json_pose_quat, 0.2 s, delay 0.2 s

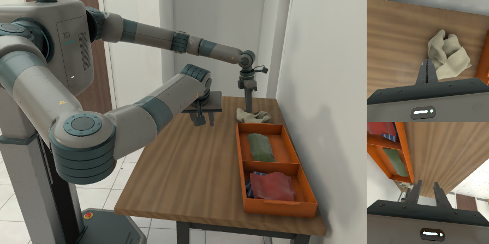R 565 -50 197, 7 64 -77, -100 1 -8, 40. L 759 438 35, 13 0 -99, 26 -97 4, 2. Base. Camera 615 -899 625, -12 88 -45, 99 14 -1
{"right": {"position": [0.565, -0.050, 0.197], "rotation": [0.268, -0.672, 0.657, 0.212], "gripper": 0.040}, "left": {"position": [0.759, 0.438, 0.035], "rotation": [0.010, 0.989, 0.130, 0.066], "gripper": 0.002}, "base": [0.000, 0.000, 0.000]}

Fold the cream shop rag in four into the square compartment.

{"right": {"position": [0.564, -0.050, 0.198]}, "left": {"position": [0.736, 0.437, 0.111], "rotation": [0.015, 0.982, 0.173, 0.081], "gripper": 0.000}}
